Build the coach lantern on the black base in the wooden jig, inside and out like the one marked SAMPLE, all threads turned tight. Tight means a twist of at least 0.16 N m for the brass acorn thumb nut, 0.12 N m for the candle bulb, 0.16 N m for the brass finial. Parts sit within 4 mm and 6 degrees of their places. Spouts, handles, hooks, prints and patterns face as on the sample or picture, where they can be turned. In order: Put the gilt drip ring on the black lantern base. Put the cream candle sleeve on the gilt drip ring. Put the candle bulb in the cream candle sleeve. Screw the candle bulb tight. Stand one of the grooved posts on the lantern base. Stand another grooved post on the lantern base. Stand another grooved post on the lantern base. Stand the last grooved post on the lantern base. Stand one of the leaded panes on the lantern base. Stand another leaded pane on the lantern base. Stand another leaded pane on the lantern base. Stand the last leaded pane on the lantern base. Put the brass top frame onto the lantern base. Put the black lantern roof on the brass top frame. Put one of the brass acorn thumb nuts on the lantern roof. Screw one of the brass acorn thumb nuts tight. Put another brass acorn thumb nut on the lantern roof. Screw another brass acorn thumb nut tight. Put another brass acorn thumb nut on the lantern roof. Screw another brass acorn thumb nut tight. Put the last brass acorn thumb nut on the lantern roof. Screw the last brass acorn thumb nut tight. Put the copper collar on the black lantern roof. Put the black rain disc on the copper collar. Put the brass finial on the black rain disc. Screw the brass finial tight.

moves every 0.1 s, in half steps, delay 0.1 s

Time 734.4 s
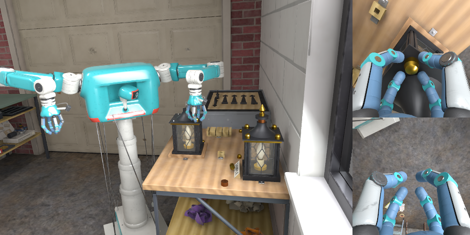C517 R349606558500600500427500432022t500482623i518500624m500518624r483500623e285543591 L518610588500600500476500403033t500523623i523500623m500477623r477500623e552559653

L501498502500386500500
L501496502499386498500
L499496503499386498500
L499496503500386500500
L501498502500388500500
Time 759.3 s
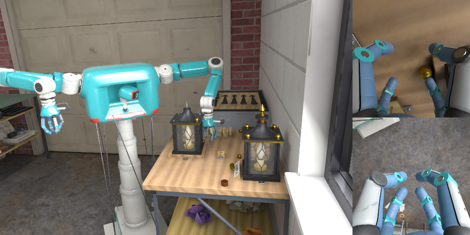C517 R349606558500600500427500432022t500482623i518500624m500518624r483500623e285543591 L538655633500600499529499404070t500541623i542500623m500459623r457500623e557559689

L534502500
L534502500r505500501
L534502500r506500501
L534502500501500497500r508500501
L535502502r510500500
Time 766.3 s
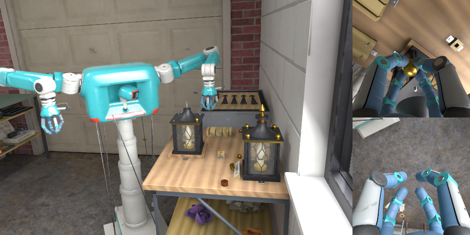C517 R349606558500600500427500432022t500482623i518500624m500518624r483500623e285543591 L539606626500600500595500468015t500513622i514500622m500484623r486500622e553542697

L461446476500490500500
L458450472501490502500e507498459
L453454470501490502500
L448458468500490500500
L443460465500490500500
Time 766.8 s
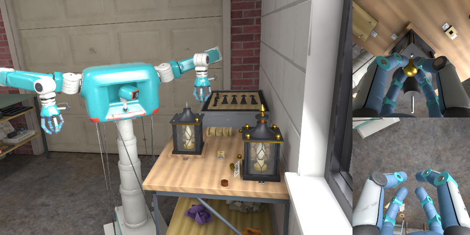C517 R349606558500600500427500432022t500482623i518500624m500518624r483500623e285543591 L528593620500600500597500477015t500513622i514500622m500484623r486500622e554542687

L440464462498490501500
L436468459498490501500
L435474460500488500500
L435480460500488500500
L440488462500490500500
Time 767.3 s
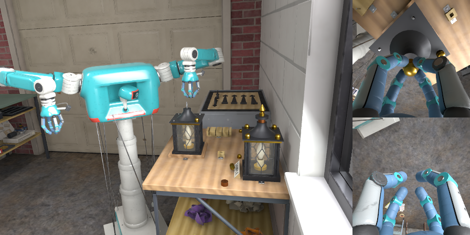C517 R349606558500600500427500432022t500482623i518500624m500518624r483500623e285543591 L512584609500600500599500487015t500513622i514500622m500484623r486500622e554542667

L445494466500490500500e480492437
L451502469498490501500
L454510474498490501500
L460518476500490500500
L465526479500490500500
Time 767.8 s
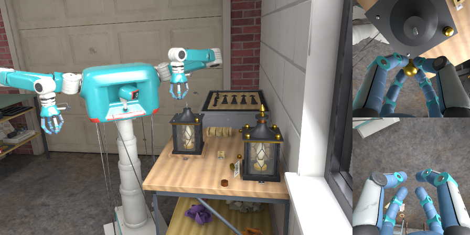C517 R349606558500600500427500432022t500482623i518500624m500518624r483500623e285543591 L497584600500600500600500497015t500513622i514500622m500484623r486500622e549542650

L471536483498490501500
L476544487499490503500
L482550492500490500500
L487556494500490500500
L492550496500490500500
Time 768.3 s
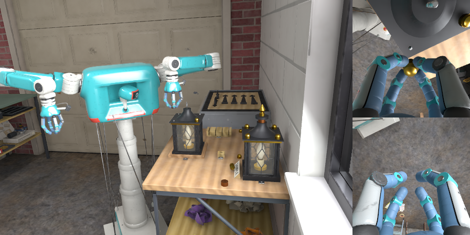C517 R349606558500600500427500432022t500482623i518500624m500518624r483500623e285543591 L490595595500600500600500506015t500513622i514500622m500484623r486500622e546547642

L497540499500492500500
L498524501
L499508503498498501500
hold
Lt500480488i471499480r527499482
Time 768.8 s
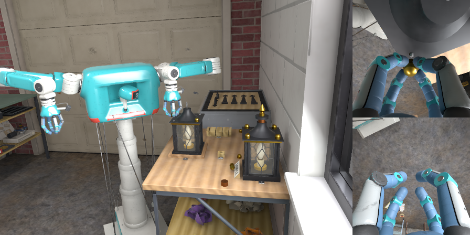C517 R349606558500600500427500432022t500482623i518500624m500518624r483500623e285543591 L489604595500600500599500512015t500513622i514500622m500484623r486500622e546552640

hold
L501502502
L503512503
L503518503
L503516503
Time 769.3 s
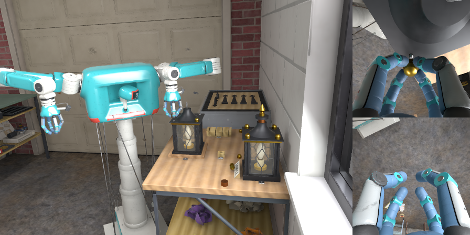C517 R349606558500600500427500432022t500482623i518500624m500518624r483500623e285543591 L489606595500600499599500512015t500513623i514500622m500484622r486500622e546552641

L501512502
L501512502
L499508503502518499500
L499502503502552499500
L501498502500582500500t500480487i472499480m500531478r528499481
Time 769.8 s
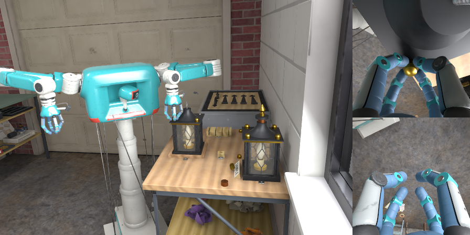C517 R349606558500600500427500432022t500482623i518500624m500518624r483500623e285543591 L490610595500600500600500507015t500513623i514500622m500484622r486500622e546554641

L501498502500602500500i472499480r528499481
L499498503500610500500i472499480r528499481
L499498503500612500500i472499480r528499481e500498500
L499498504500614500500i472499480r528499481
L499498504500614500500i472499480r528499481
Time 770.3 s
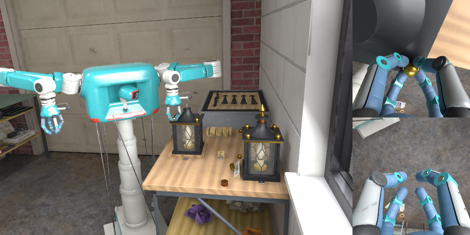C517 R349606558500600500427500432022t500482623i518500624m500518624r483500623e285543591 L490610595500600500568500426015t500513623i514500622m500484622r485500622e546556641

L501498504500614500500i472499481r528499481
L501498504500614500500i472499481r528499481
L502498506500612500500i472499481r528499481
L502498506500614500500i472499481r528499481
L502498506500614500500i472499481m500530479r528499481
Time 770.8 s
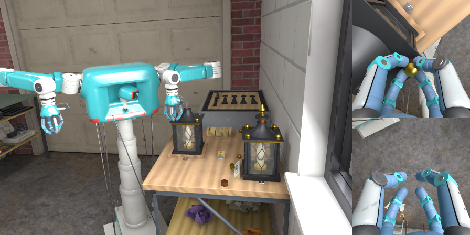C517 R349606558500600500427500432022t500482623i518500624m500518624r483500623e285543591 L489610595500600500470500405015t500513623i514500622m500485622r485500622e546557641

L504498505500614500500i472499481r528499481
L504498505500612500500t500479487i472499480r528499481e501500502
L504498505501612497500i472499480r528499481
L503498503499612498500i472499480r528499481
L505498502500614500500i472499481r528499482
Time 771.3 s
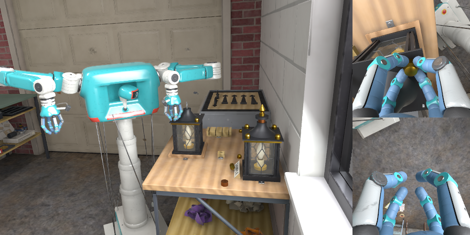C517 R349606558500600500427500432022t500482623i518500624m500518624r483500623e285542591 L489610595500600500402500478015t500513623i514500622m500485622r486500622e546558640

L505498502500614500500i472499480r528499481
L505498502501612497500i472499480r528499481
L505498502501612497500i472499480r528499481
L504498501500614500500i472499480r527499481
L504498501500612500500i472499480r527499481
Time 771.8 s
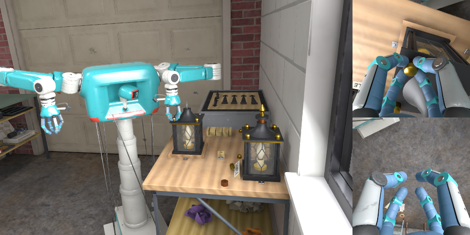C517 R349606558500600500427500432022t500482623i518500624m500518624r483500623e285542591 L489610595500600500432500573015t500513623i514500622m500485622r486500622e546560640

L504496501500612500500i472499481r527499481
L504496501499614498500i472499480r527499481
L502498499499614498500i472499480r527499481e499498498
L502496499499608498500i472499480r527499481
L502496499500596500500i472499481r528499481
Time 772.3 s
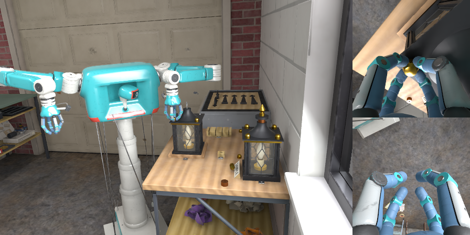C517 R349606558500600500427500432022t500482623i518500624m500518624r483500623e285543591 L489610595500600500529500596015t500513623i514500622m500485622r486500622e547560640

L502496499500570500500i472499481r528499481
L500496500500534500500i472499481r528499481
Li472499480r527499481
Li472499480r528499481
Li472499480r528499481
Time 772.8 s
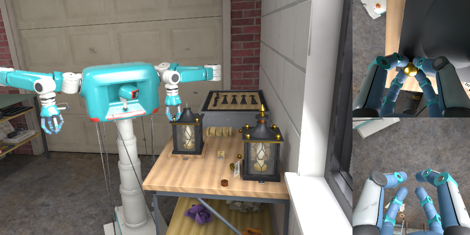C517 R349606558500600500427500432022t500482623i518500624m500518624r483500623e285543591 L489610595499600500572500569015t500513623i514500622m500484622r486500622e547561640

Lt500489494i484499492m500517491r515499492
L500496500500496500500t500499500i499500500m500501500r501500500
Lt500501500i501500500m500499500r499500500
L501498502499496498500t500503500i502500500m500498500r498500500
L500498500499488498500t500503499i503500499m500497499r497500499
L498496501500476500500t500508500i506500500m500494500r493500500
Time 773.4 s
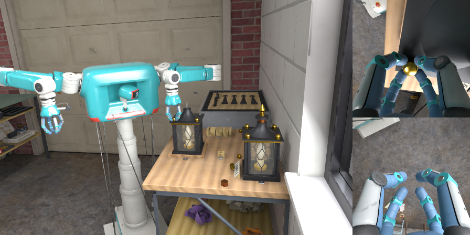C517 R349606558500600500427500432022t500482623i518500624m500518624r483500623e285543591 L490610595500600500570500571021t500516623i517500623m500482623r483500623e546561640

L498496501500452500500t500507500i507500500m500494500r494500500
L499496503500418500500i505500500m500497500
L501498502500396500500i502500500m500499500
Re501500502 L501498502500388500500e501492502
L501498502499386498500
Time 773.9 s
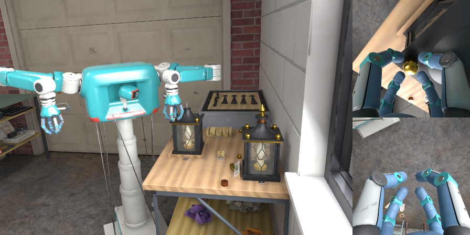C517 R349606558500600500427500432022t500482623i518500624m500518624r483500623e285543591 L489610595500600500511500599033t500523623i523500623m500477623r477500623e546560640

L499496503497386499500
L498496501498386501500
L498498501498388501500
L501498502500386500500
L499498503500386500500
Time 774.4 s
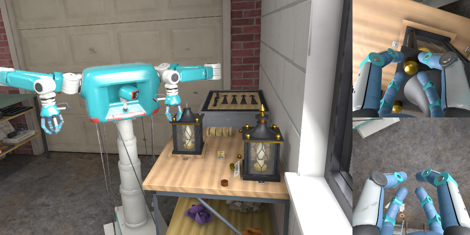C517 R349606558500600500427500432022t500482623i518500624m500518624r483500623e285543591 L489610595500600500420500560033t500523623i523500623m500477623r477500623e546559640

L501498502500386500500e501492502
L498498501498388501500
L500496500497388499500
L501498502500386500500
L501498502500386500500
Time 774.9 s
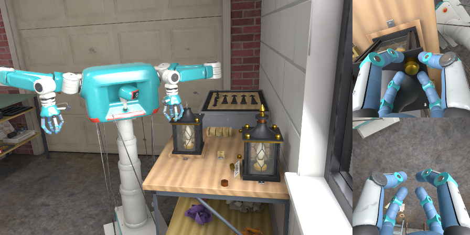C517 R349606558500600500427500432022t500482623i518500624m500518624r483500623e285542591 L489609595500600500408500461033t500523623i523500623m500477623r477500623e546558640

L499498503500386500500e501488502
L499496503499388498500
L498496501499388498500
L498498501500386500500
L501498502498386501500
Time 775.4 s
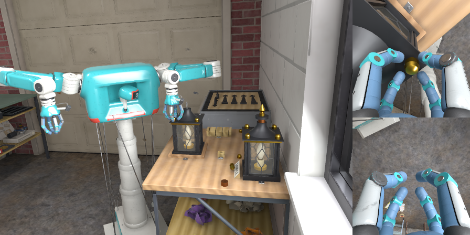C517 R349606558500600500427500432022t500482623i518500624m500518624r483500623e285543591 L489609595500600500488500401033t500523623i523500623m500477623r477500623e546556640

L501498502498386501500
L501498502500386500500
L498498501500388500500
L498496501499388498500
L498496501499386498500
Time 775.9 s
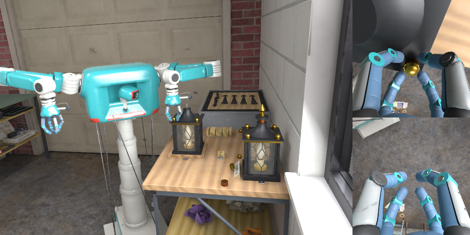C517 R349606558500600500427500432022t500482623i518500624m500518624r483500623e285543591 L489610595500600500580500439033t500523623i523500623m500477623r477500623e546555641

L501498502500386500500e501492502
L501498502498394501500
L501498502498404501500
L499498503500430500500
L498498501500466500500
